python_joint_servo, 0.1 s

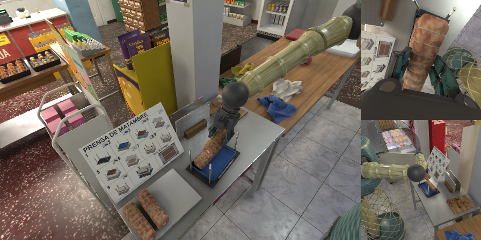R joints 108 48 63 127 82 67 -22, 616 -144 1096, 17 5 -98, -97 -19 -17, 54. Torso joints 826. Base. Camera 275 301 1722, 59 -43 -69, -65 -76 -8
arm.servo_j([1.880, 0.840, 1.097, 2.212, 1.430, 1.177, -0.391])
arm.gripper.move(0.054)
torso.move(0.826)
base.move(0.000, 0.000, 0.000)

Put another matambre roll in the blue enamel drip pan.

arm.servo_j([1.877, 0.866, 1.075, 2.226, 1.394, 1.178, -0.344])
arm.gripper.move(0.049)
